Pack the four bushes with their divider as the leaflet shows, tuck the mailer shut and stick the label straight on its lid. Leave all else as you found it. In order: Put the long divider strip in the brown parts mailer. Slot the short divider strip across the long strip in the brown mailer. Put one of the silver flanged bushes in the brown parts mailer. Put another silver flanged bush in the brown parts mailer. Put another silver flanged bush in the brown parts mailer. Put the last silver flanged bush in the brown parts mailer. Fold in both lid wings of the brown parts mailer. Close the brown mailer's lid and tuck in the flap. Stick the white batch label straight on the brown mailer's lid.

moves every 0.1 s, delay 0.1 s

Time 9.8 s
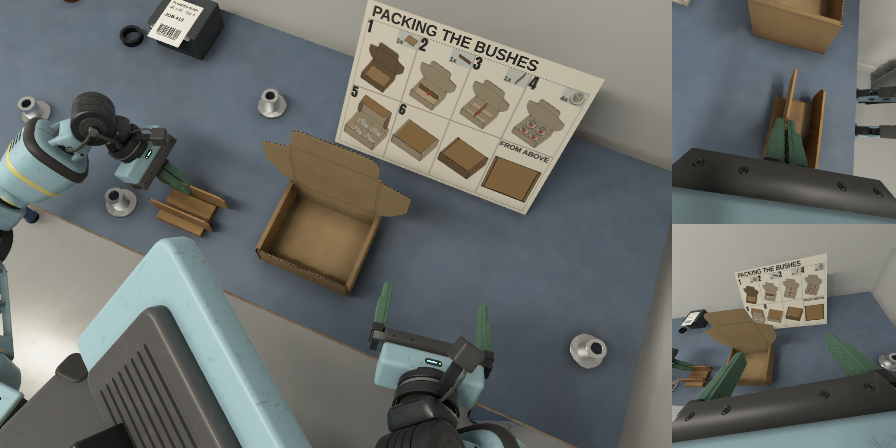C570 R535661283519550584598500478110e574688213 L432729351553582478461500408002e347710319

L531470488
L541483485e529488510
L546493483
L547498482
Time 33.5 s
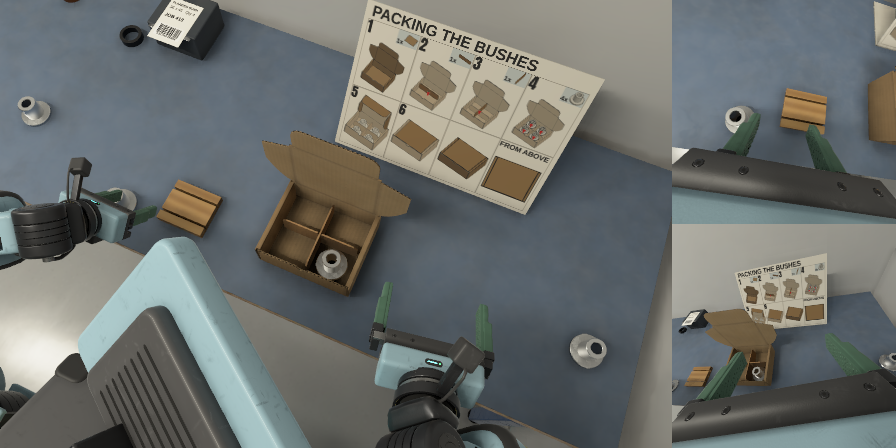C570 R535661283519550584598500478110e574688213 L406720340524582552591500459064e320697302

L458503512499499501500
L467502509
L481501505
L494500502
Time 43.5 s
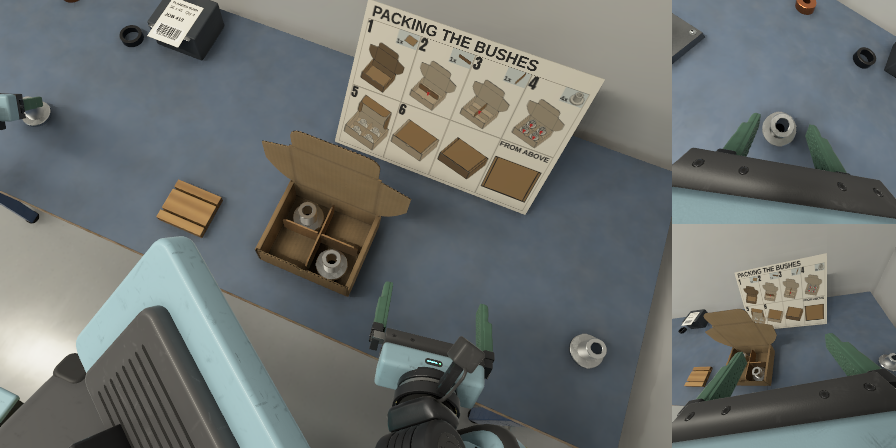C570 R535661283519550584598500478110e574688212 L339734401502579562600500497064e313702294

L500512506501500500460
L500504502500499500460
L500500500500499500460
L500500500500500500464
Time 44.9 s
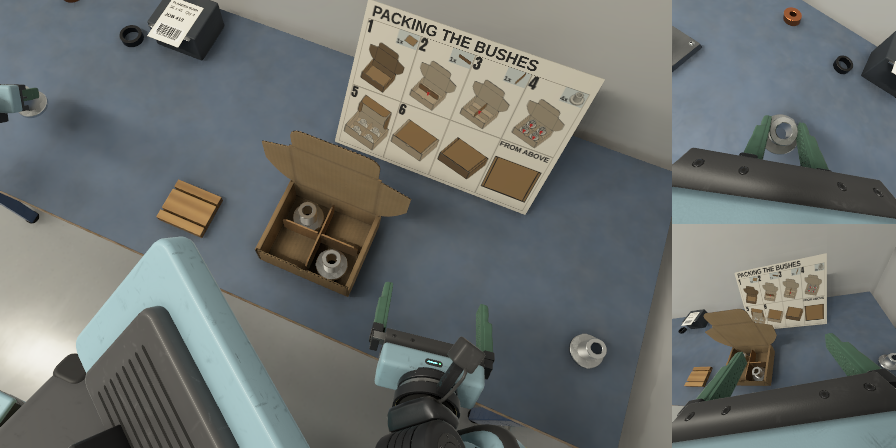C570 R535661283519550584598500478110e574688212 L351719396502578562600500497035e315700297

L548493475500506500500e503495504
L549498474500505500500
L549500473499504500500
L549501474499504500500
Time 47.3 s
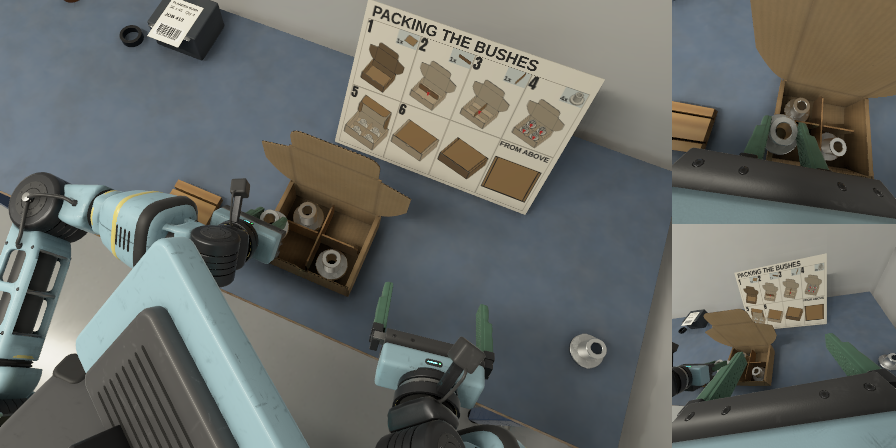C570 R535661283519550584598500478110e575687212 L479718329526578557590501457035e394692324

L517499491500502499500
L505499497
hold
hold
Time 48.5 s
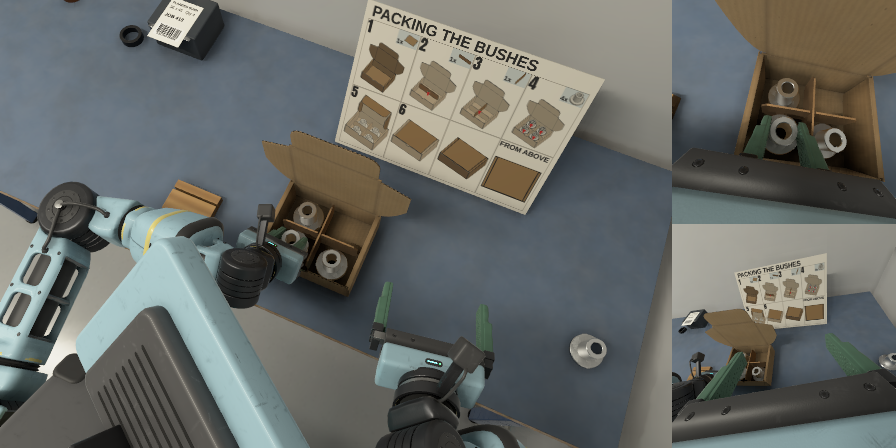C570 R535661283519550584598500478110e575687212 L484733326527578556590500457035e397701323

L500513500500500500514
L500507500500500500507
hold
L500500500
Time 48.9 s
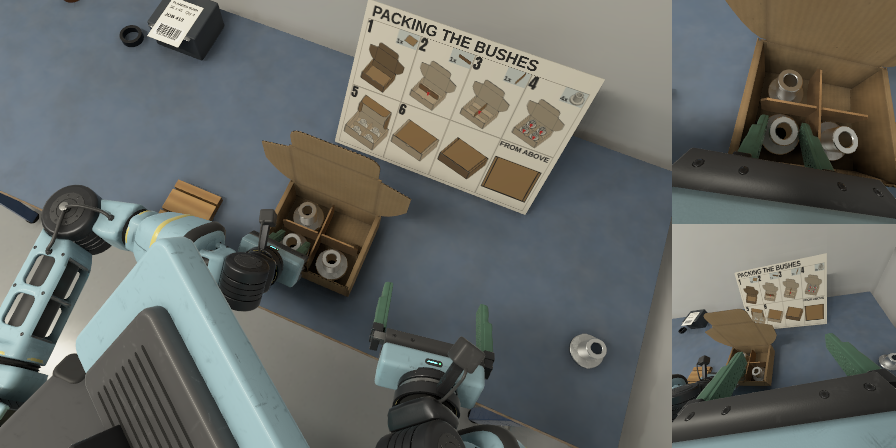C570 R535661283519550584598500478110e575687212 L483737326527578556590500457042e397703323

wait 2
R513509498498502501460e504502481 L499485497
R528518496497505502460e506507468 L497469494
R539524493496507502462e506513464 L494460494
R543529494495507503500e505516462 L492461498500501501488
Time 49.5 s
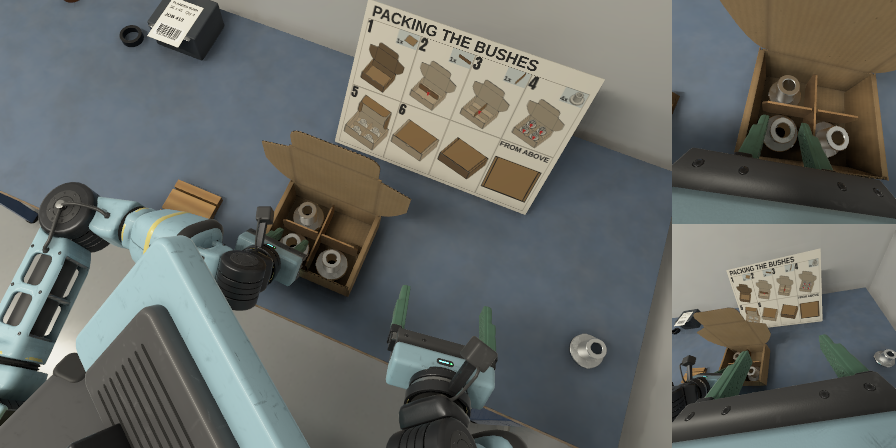C570 R543667282522553582596501473080e577691201 L483728325527578556590500456042e397697323

R545530494495507503500 L491470503500507501500
R546530493494508503500 L492480506499514502500
R545531493494508502500 L491485509499517503500
R545532493495508502500 L490485511499518502500
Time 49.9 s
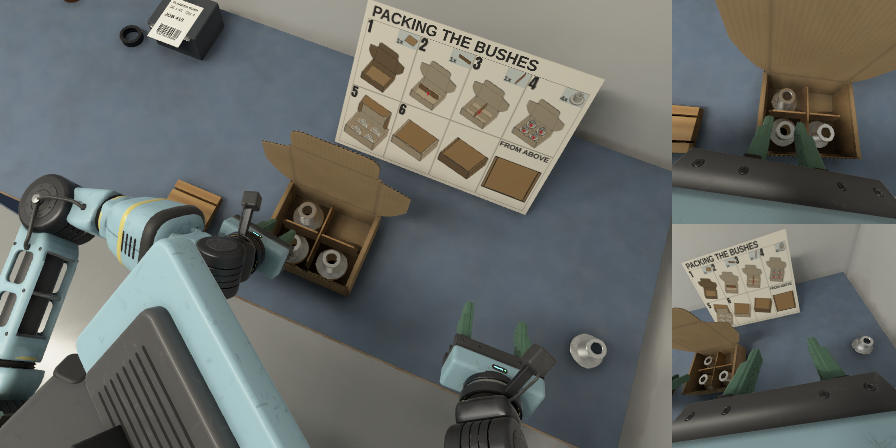C570 R563680279528561574593503462064e577696186 L479716326533579551583502444030e390692324

R544532493495508503500 L489486512499519502500e470496503
R544532493494508503500 L488486513499519503500
R544532493494508503500 L488485513500518502500
R543533493494508503500 L489486513500518502500
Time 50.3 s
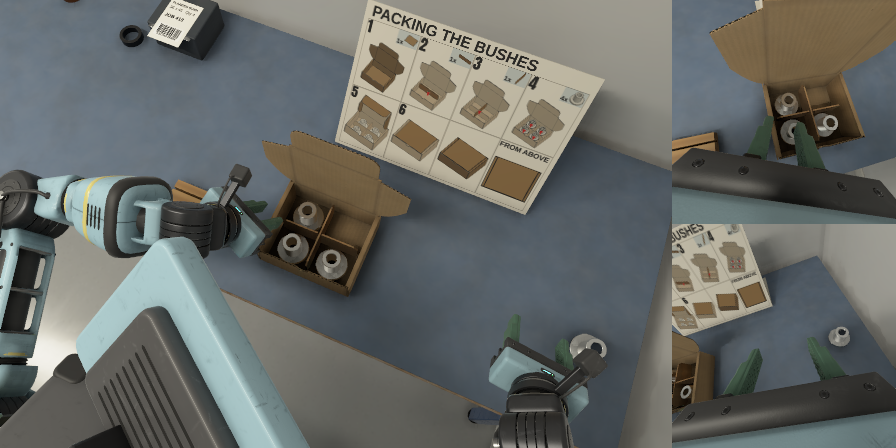C570 R582694277534568565587503451064e576698176 L474709332543581539564504423030e378691325

R542534493495508502500 L490487513499519503500
R542534493495508502500 L490488513499519503500
R542534493494508503500 L492489513499519502500
R541533493494508503500 L494489513499519502500
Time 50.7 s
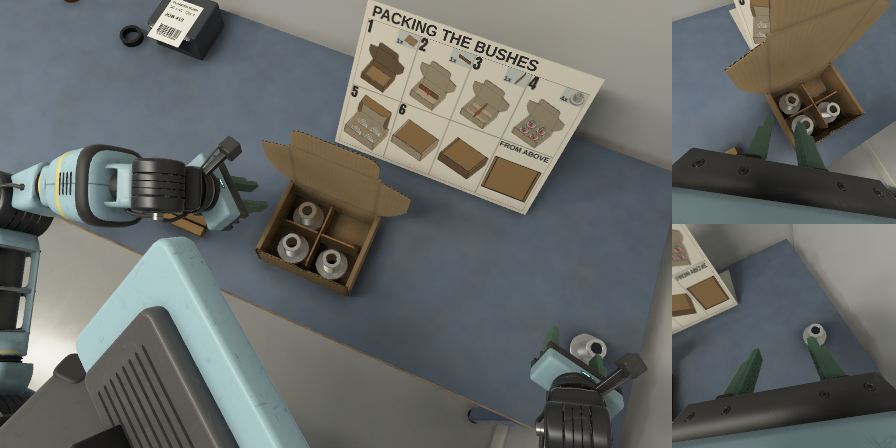C570 R601709274538575555581502441064e575699173 L469704337549584525540504408030e372691325

R536529494495507502500 L495490514499518503500
R528523495496505501500 L495489516500518503500
R515513497498503501500 L496489518500519502500
R505504499 L496489520499519502500
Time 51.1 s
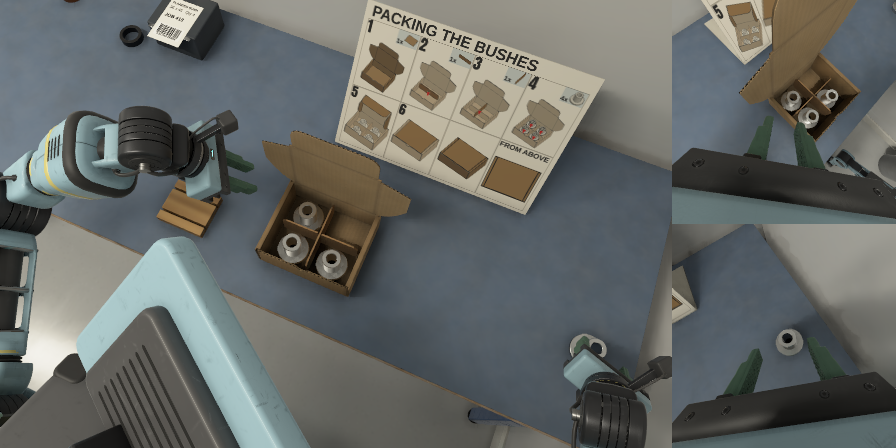C570 R615721272540580545575500434064e576701175 L467699344550586510512504401030e374690325

L498490522499519502500
L501491522500518502500
L502492522500518503500
L503492521500518503500
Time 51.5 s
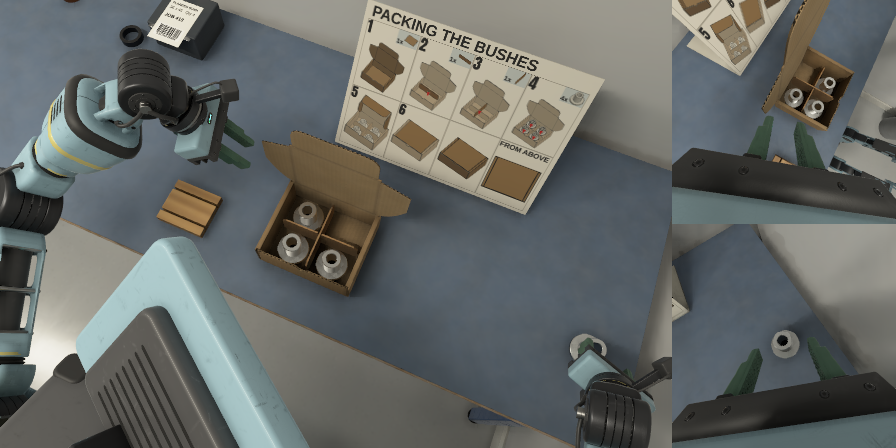C570 R616721272540580545575500434064e576701175 L466695353548587494484502401030e384685324

L504494519500516502500
L503496516500513502500
L501498509501508501500
hold
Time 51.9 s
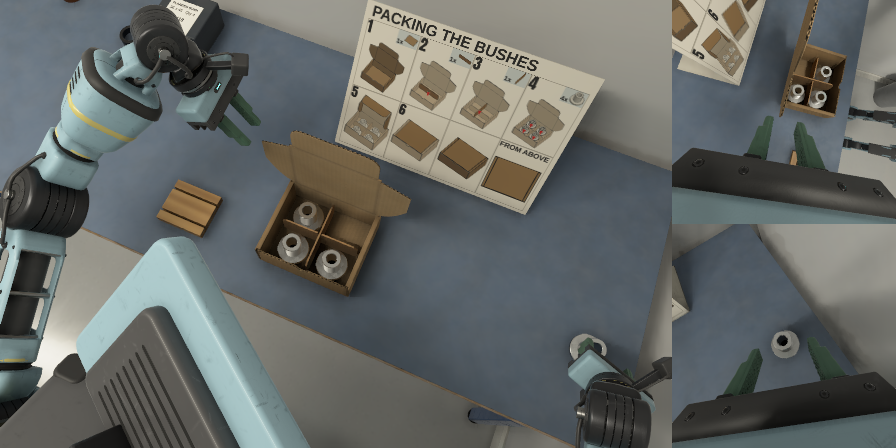C570 R616721272540580545575500434064e576701175 L468692361542589482462500408030e396679321

hold
hold
hold
R503511506
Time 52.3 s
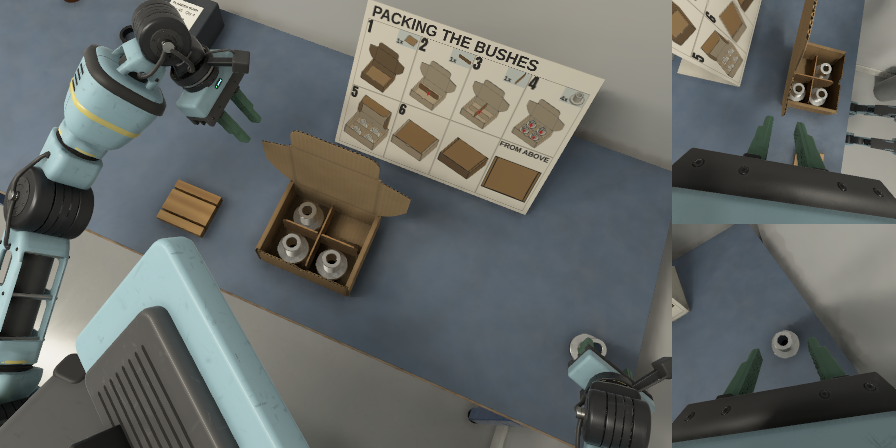C570 R615721272540580545575500434064e576701175 L467692361542589483461501408030e396679321

R505522511
R506526513
R506524511
R506522508e501502505
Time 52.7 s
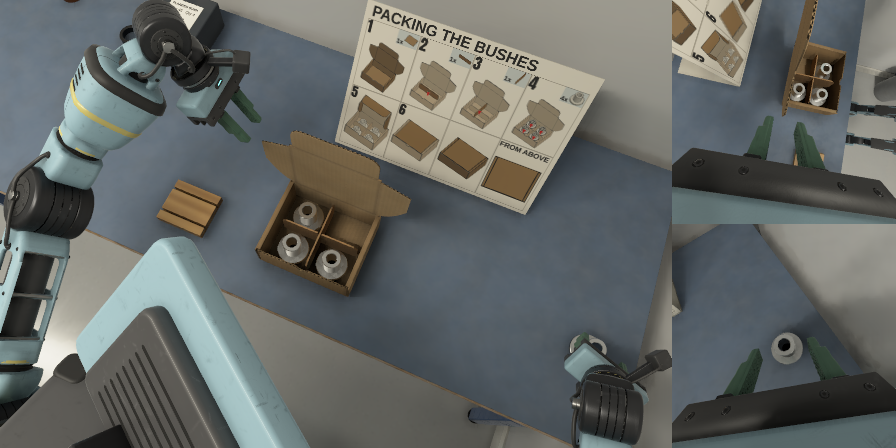C570 R618730276539580545575500434064e576704179 L467693361542589483461501408030e396679321

R505519506
R503510503
hold
R500500500
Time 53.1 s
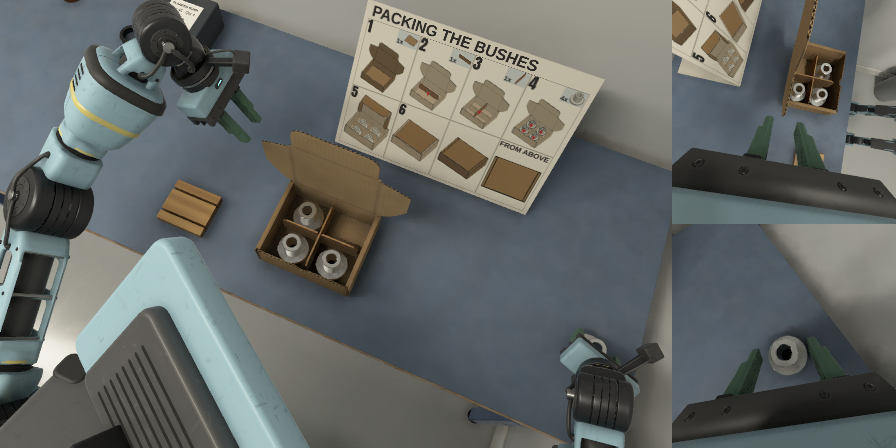C570 R619736278539580545575500434064e576704180 L467693361542589483461501408030e396679321

R500500500500500499460
R500500500500500499460
R500500500500500500460
R500500500500500501460
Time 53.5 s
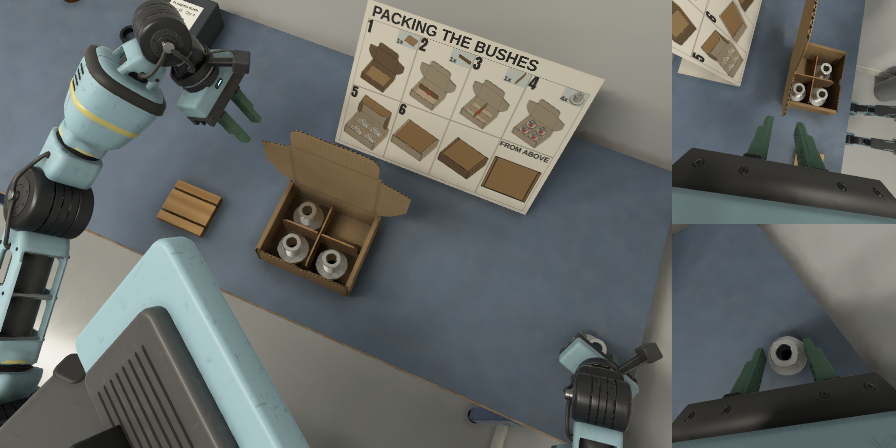C570 R619736278540579545575500434038e576704180 L467692361542589483461501408030e396679321

R500500501500500500465
hold
hold
hold
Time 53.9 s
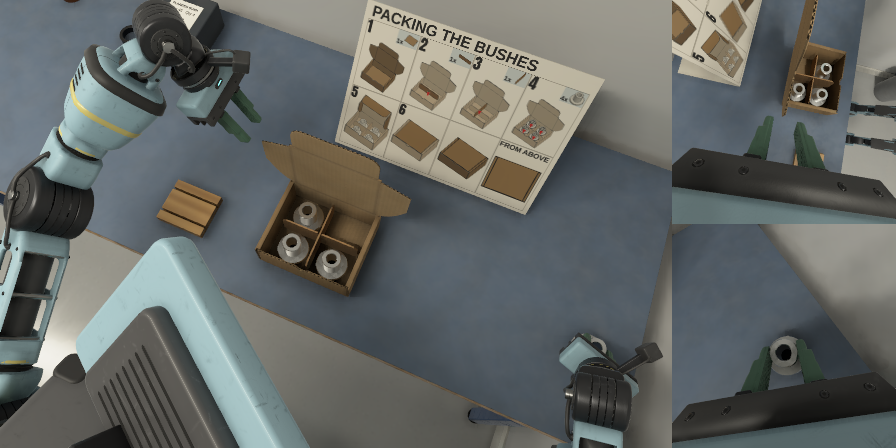C570 R619736279540579545575500434034e576704180 L467692361542589483461501408030e396679321

R496485502
R490469505
R480461509
R471462514
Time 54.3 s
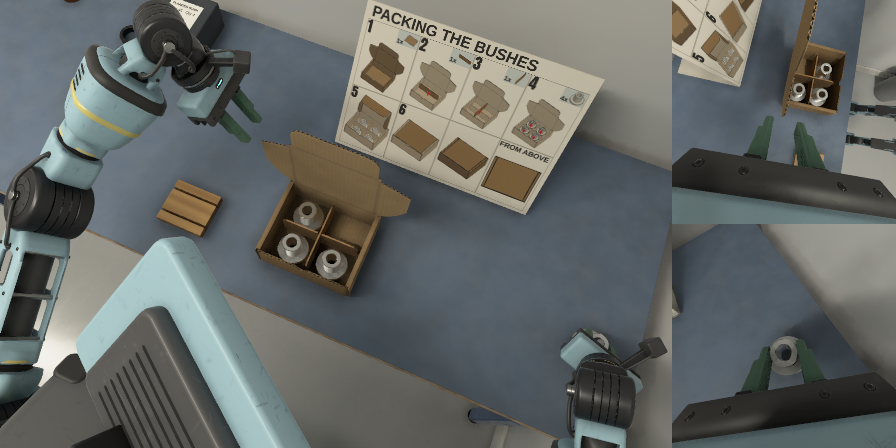C570 R615725281540579545575500434034e577703183 L467692361542589483461501408030e396679321

R463473519500497500500
R457484523500494501500
R453493524500494501500
R452497524500495500500
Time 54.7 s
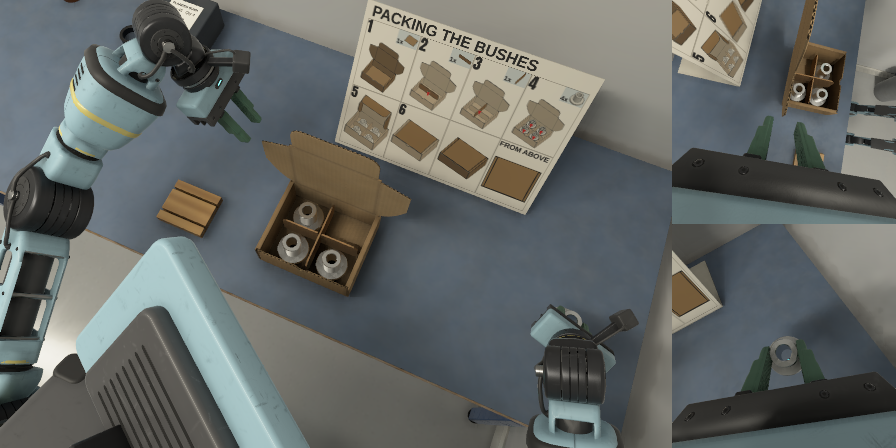C570 R596717289537580548579500439034e577704192 L467692361542589483461501408030e396679321

R452499524500495500500e499502526
R452499524500495500500e499501526
R452499524500495500500
R452499524500495500500
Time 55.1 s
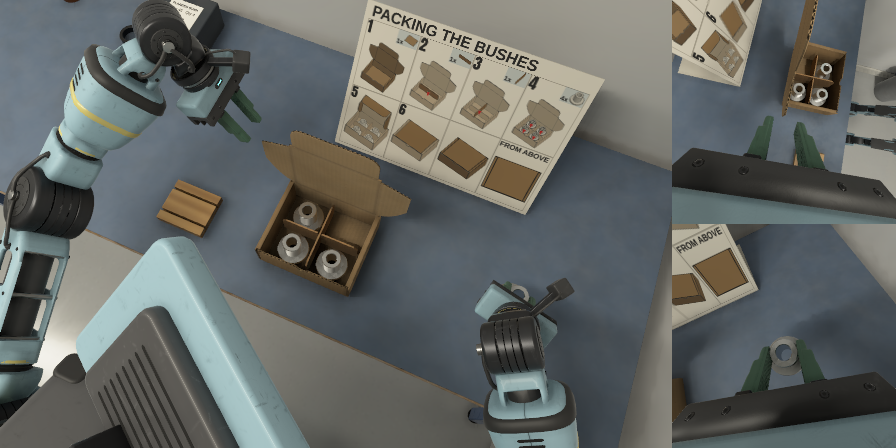C570 R575717300534580550583500445034e577705204 L467693361542589483461501408030e396679321

R452498524500495500500
R451500524500495500500
R451500524500495500500
R452499524500495500500
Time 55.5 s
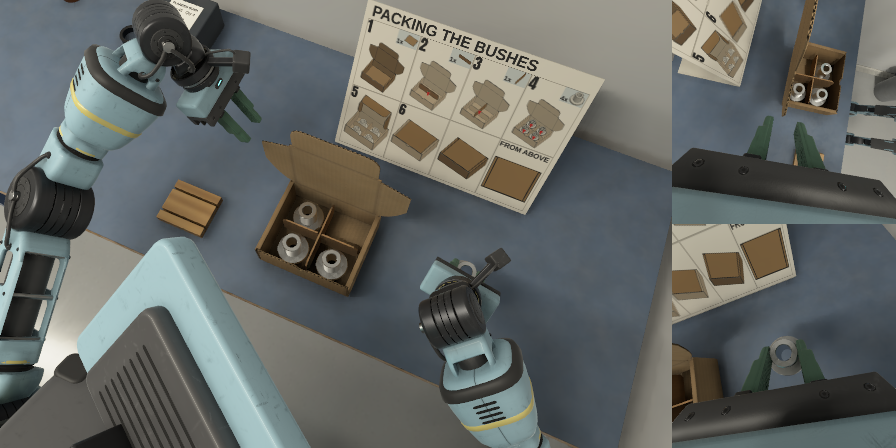C570 R554716310530580553587500451034e572707221 L467692361542589483461501408030e396679321

R452499524500495500500e485497537
R452499524500495500500
R452498524501494500500
R452499523501494501500
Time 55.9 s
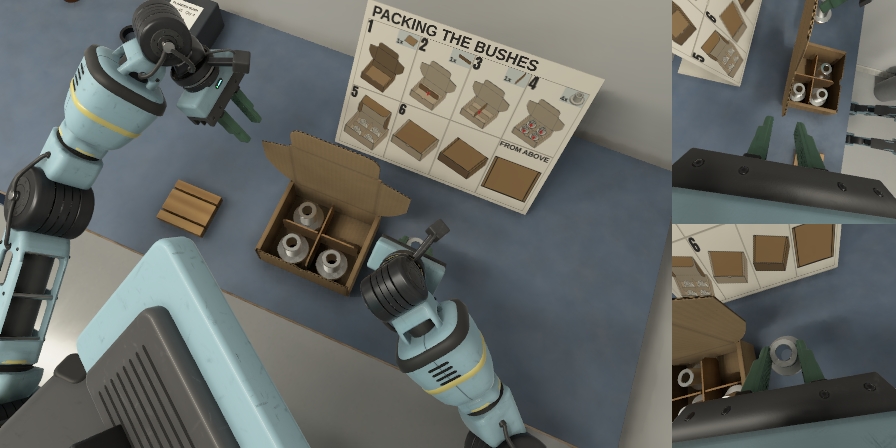C570 R533716320525580555591500458034e565706237 L467692361542589483461501408030e396679321

R452499523500495500500
R453499523500495500500
R459499520500496500500
R468499515500497500500
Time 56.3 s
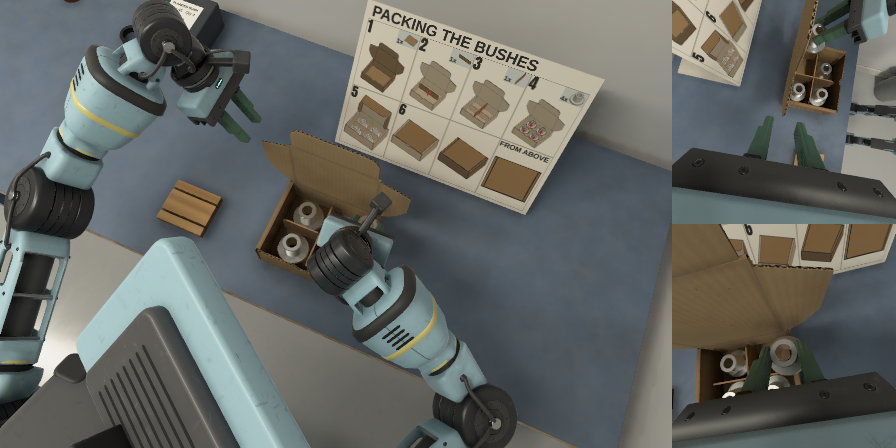C570 R513716330521580556594500465034e553705252 L467693361542589483461501408030e396679321

R482499508
hold
hold
hold
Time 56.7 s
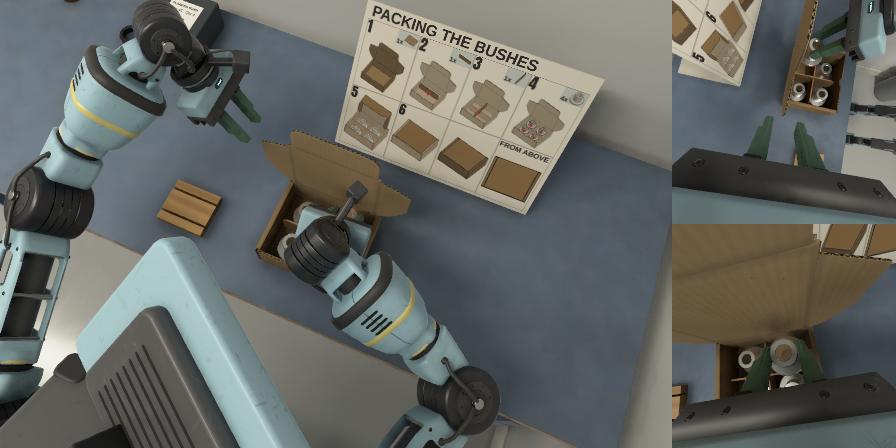C570 R508716332521580557594500466034e550704255 L467692361542589483461501408030e396679321

hold
hold
R501509505501499500500
R501520509
R501528506500499499500
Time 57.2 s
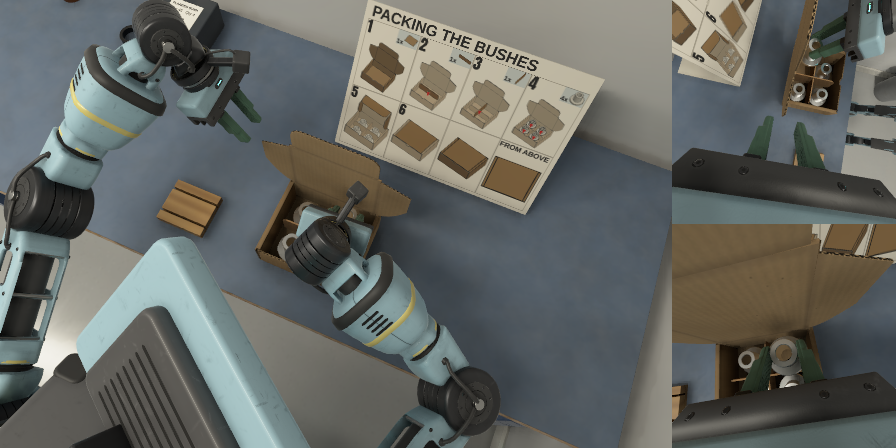C570 R508718333520579557594500467034e550707255 L467692361542589483461501408030e396679321

R500528502
R500526500 L500500500
R500522499
R500518499
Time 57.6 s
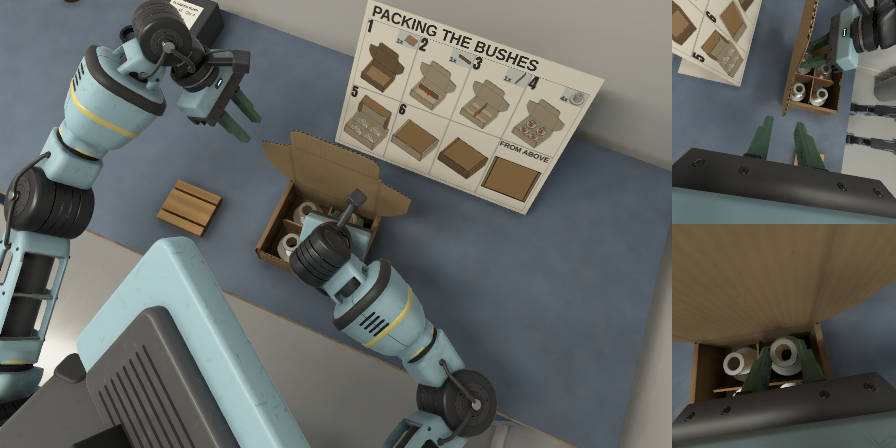C570 R508730334520579557595500467034e551713253 L467693361542589483461501408030e396679321

R500514500500500500514
R500507500500500500508
R500503500
hold
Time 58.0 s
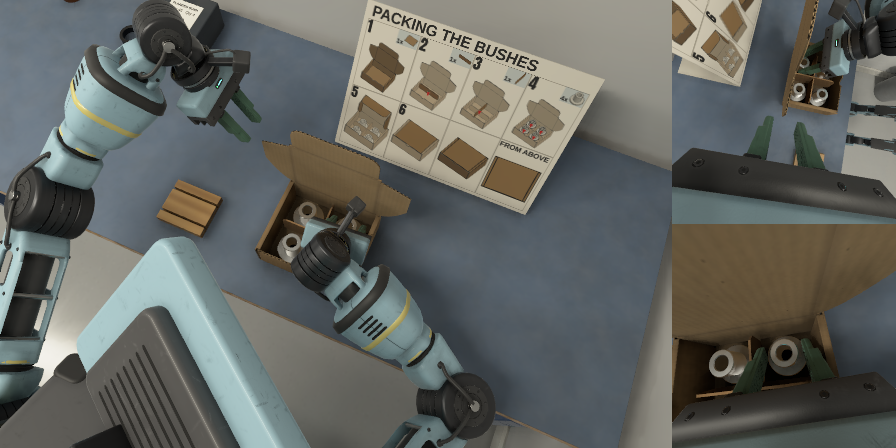C570 R508735334520579558595500467042e551715252 L467693361542589483461501408030e396679321

hold
hold
R499484497
R498469493
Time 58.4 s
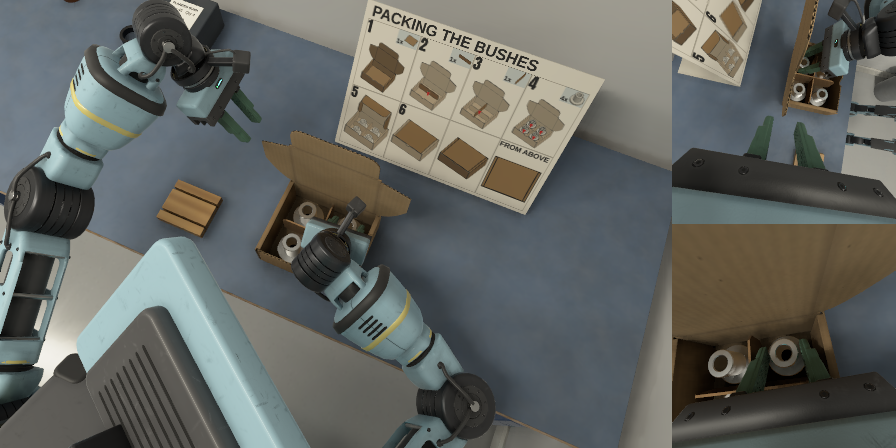C570 R508733334520579558595500467042e551714252 L468693361542589483461501408030e396679321

R500460490e502478502
R503461489500499500488e505477499
R506469490499493500500
R507479492498486500500
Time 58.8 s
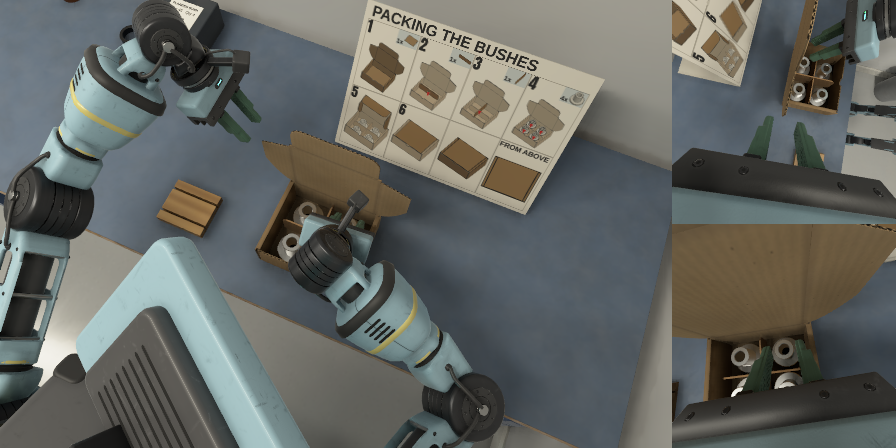C570 R509717329518579558596499472030e554705252 L467693361542589483461501408030e396679321

R508484492498483500500
R510486490497482499500
R512485489497481499500
R514485489498481499500
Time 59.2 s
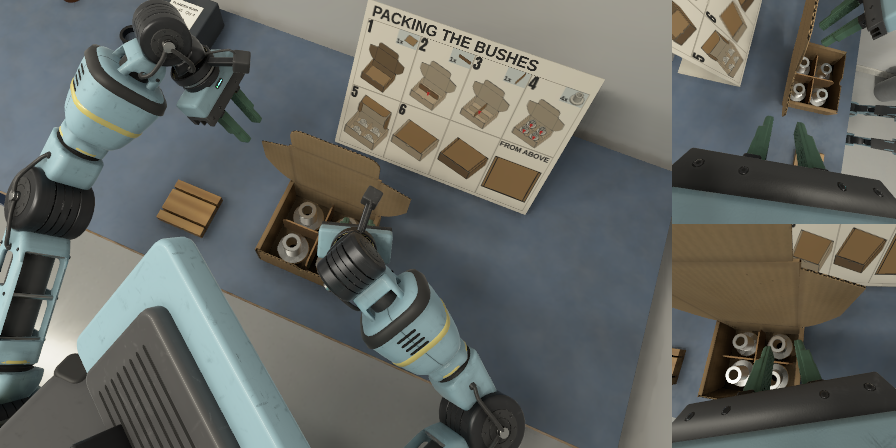C570 R514710325503582558600497499030e560703245 L467692361542589483461501408030e396679321

R514486490498481500500
R513486490498481500500
R512487492498482499500
R512488493498482499500
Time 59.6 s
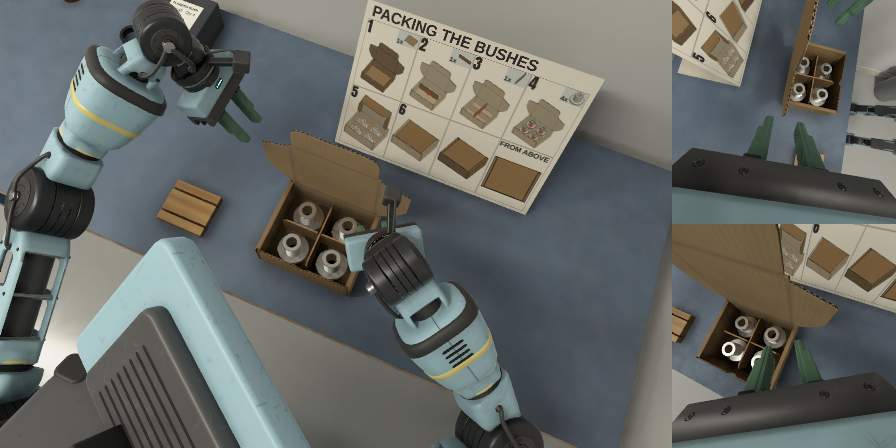C570 R520704321488583554596496527030e564701239 L467693361542589483461501408030e396679321

R511488495497481499500
R512489497497481499500
R512490500498481499500
R513490501498482499500
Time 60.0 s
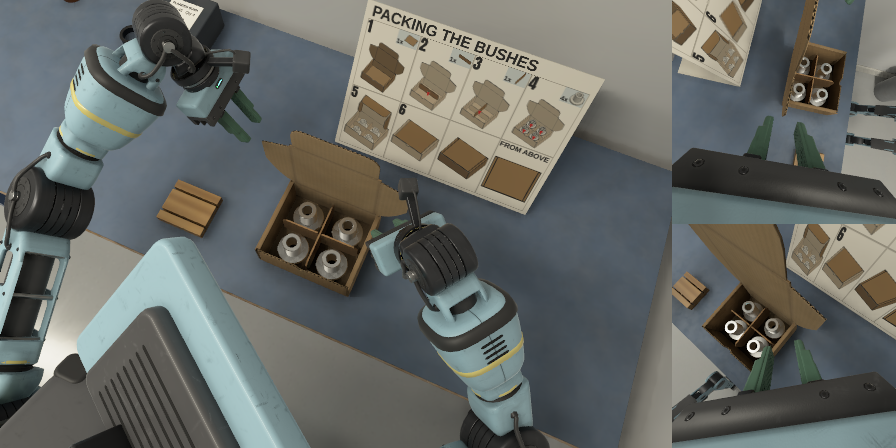C570 R525699319475585545584496554030e564699238 L467693361542589483461501408030e396679321

R513489504498482499500
R514489507498481499500
R514491510498481499500
R513492512498482499500e487480515
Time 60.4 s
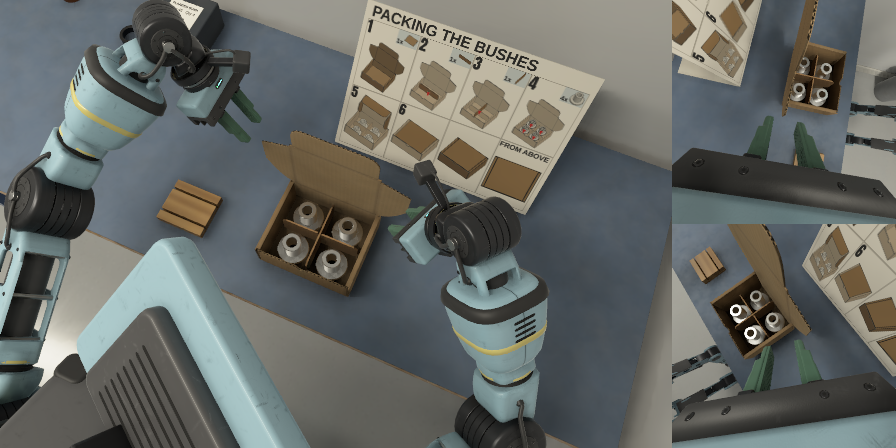C570 R531695322464587534566498575030e561694243 L467693361542589483461501408030e396679321

R513492514498482499500e484474517
R513493515498482499500e478471519
R511495515498484499500e475472518
R509495512499487498500
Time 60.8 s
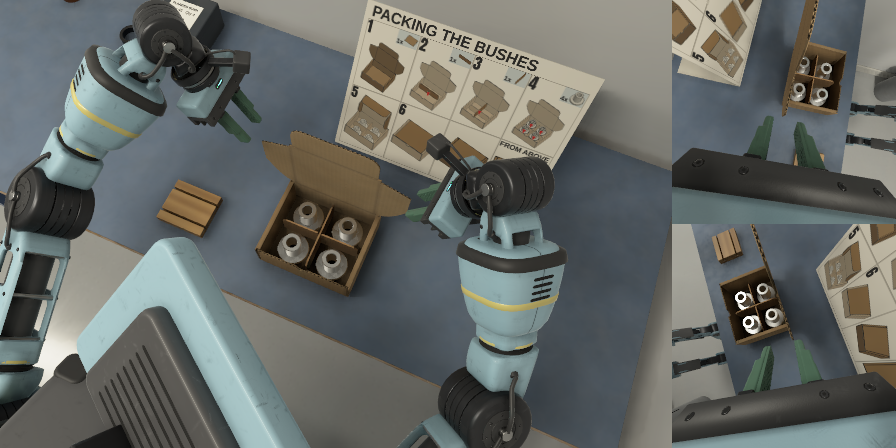C570 R536692329458588520543500590030e551682251 L467693361542589483461501408030e396679321

R505497506500493499500
R502500502
R502500500500500499500
R501500500
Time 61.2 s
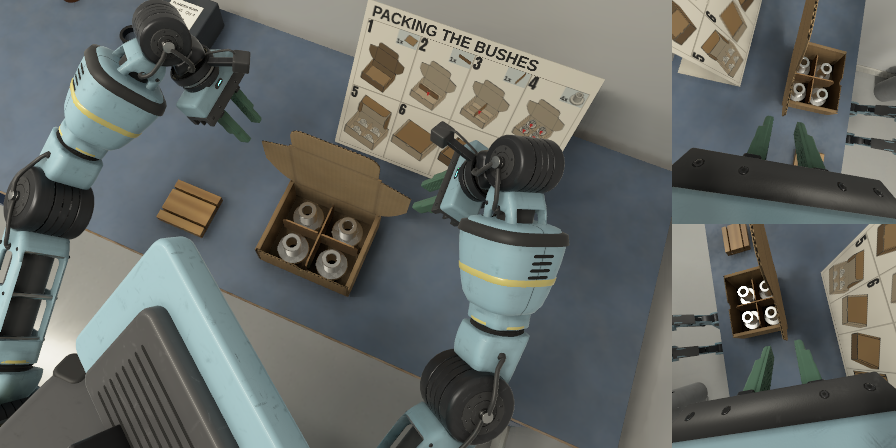C570 R537691330458589517537500593030e547679254 L468693361542589483461501408030e396679321

hold
hold
hold
L500499500
R500499500e499500501 Le502499499
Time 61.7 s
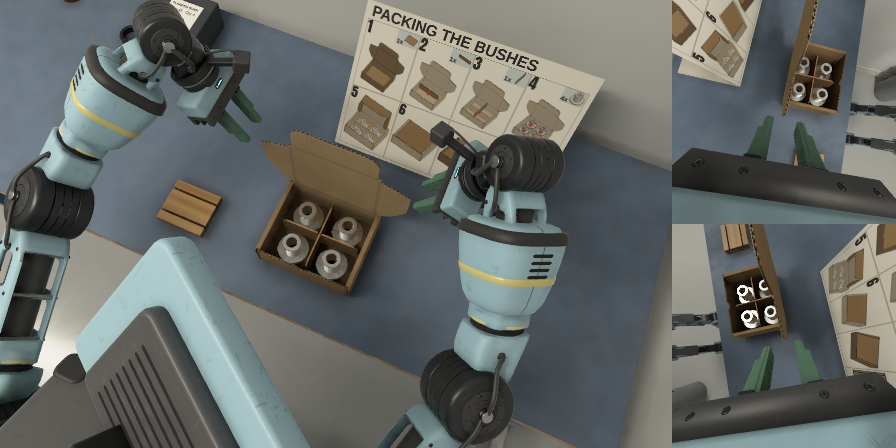C570 R537691330458589517538500593030e547679254 L467692361542589483461501408030e396679321

Re497501502 L500499500e503501499
Re496503503 Le505503498
Re495504503 Le505503498
Re495504503 L500501500e505504498
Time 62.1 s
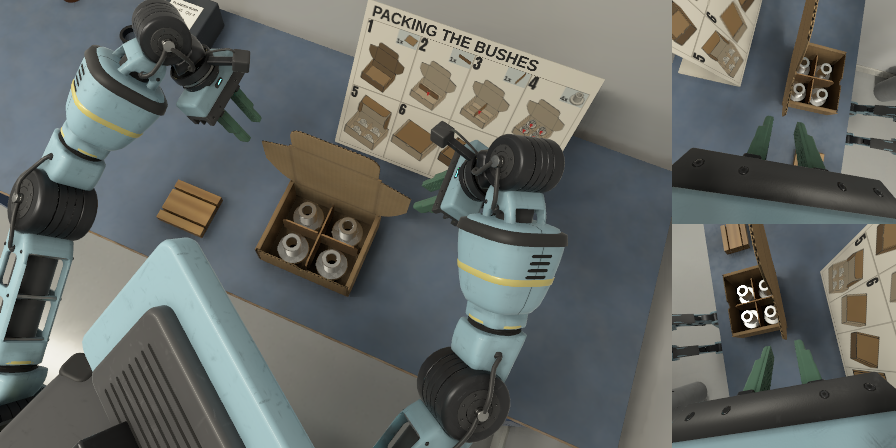C570 R537691330458589517538500593030e546680255 L467692361542589483461501408030e398680320

R499500500 Le504503499
hold
hold
hold
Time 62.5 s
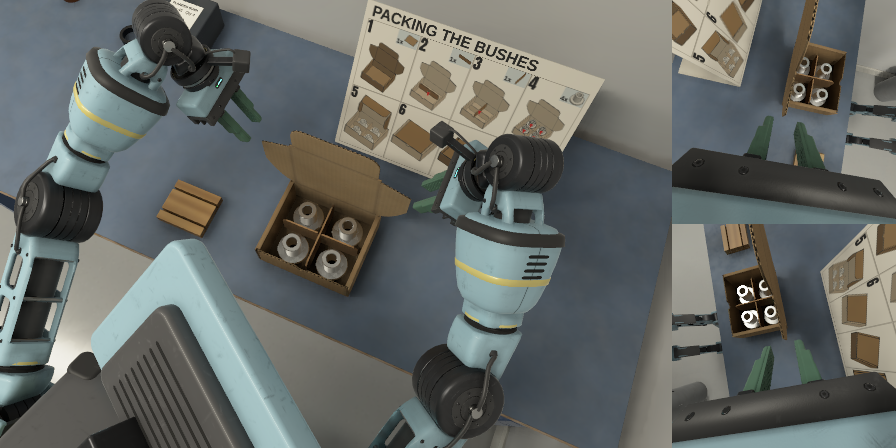C570 R537691330458589517538500593030e545680256 L467692361542589483461501408030e399680320

L500501500
hold
L500501500
R497508502 L503508498
R493518504 L507518496499500500500
R490526505 L510525495499499501500
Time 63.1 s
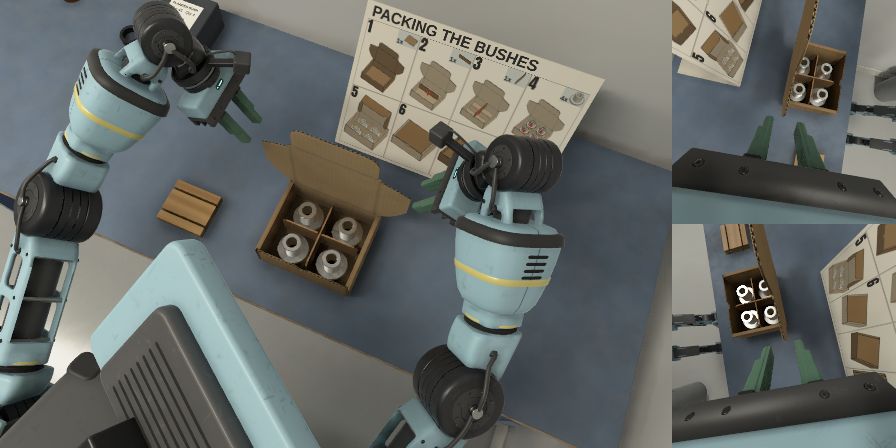C570 R536693331458589517538500593030e546684256 L468695360542589483461501408030e398684321

R489528505500500501492 L512528495499499501492
R488527505 L512527494
R489525505 L511525495
R489523505 L510523495
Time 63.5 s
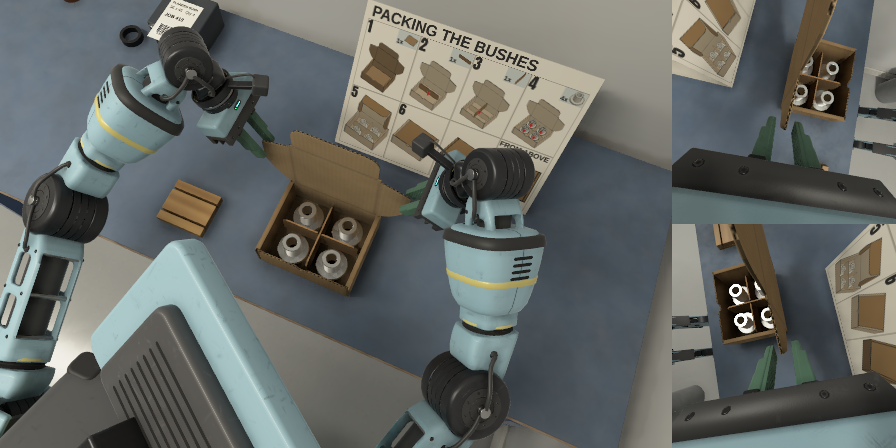C570 R531705333457589517538500593022e550693255 L474707358542589482462499408022e397691323

R490522504 L510522496
R493516503 L507515497
hold
hold
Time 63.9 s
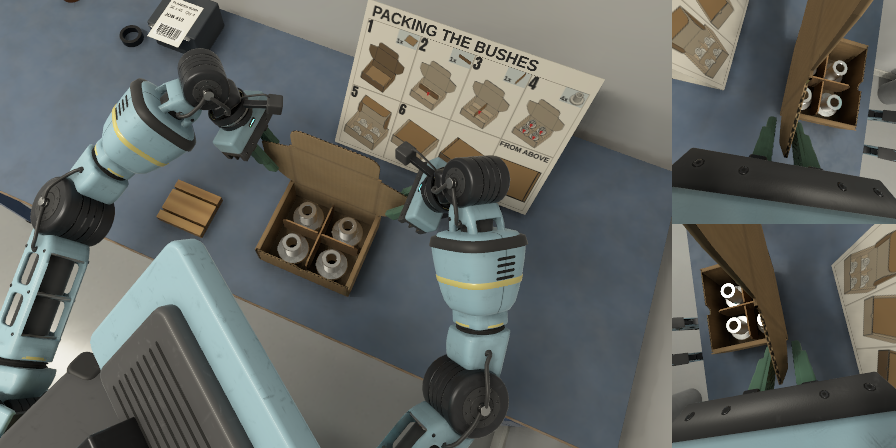C570 R528713335457589517538500593022e551697255 L477714356542589482462499408022e397695324

R500499499500500500485 L500500500500500500485
R500500500
L501501500
hold
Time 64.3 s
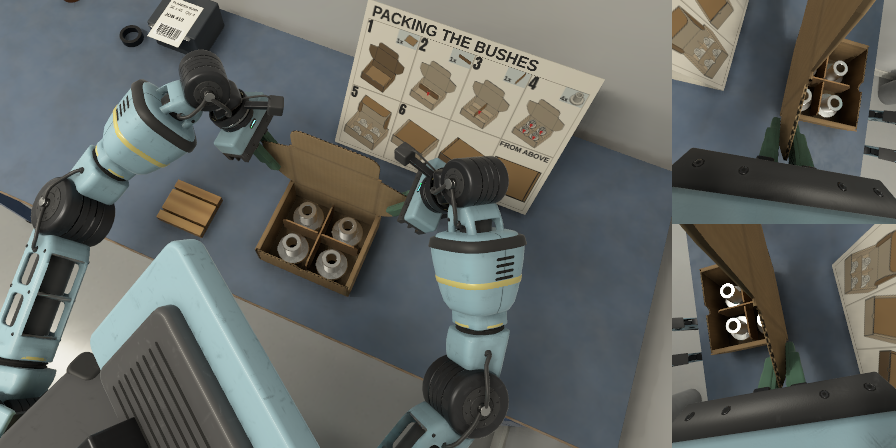C570 R528713335457589517538500593005e551697255 L477714356542589482462499408004e397695324

hold
hold
R499500499500506499500 L499500498500495500500
R498500497500512499500 L499500497501489500500
R497500496500515500500 L498499496501484500500
